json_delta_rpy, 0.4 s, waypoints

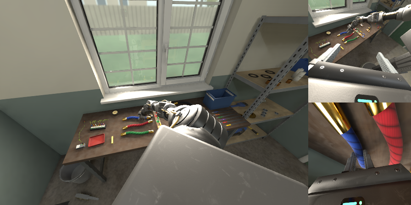R 564 -629 29, 53 -1 -85, -41 87 -27, 23. L 552 42 542, -23 -84 -49, -97 23 5, 110. Camera 91 -75 834, 36 -67 -64, -88 -48 0

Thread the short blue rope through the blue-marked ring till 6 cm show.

{"right": {"position": {"x": 1.3, "y": 5.7, "z": 60.8}, "rotation": {"roll": -3.6, "pitch": -1.0, "yaw": 5.1}, "grip": 0.00}, "left": {"position": {"x": 0.0, "y": -0.3, "z": 0.2}}}
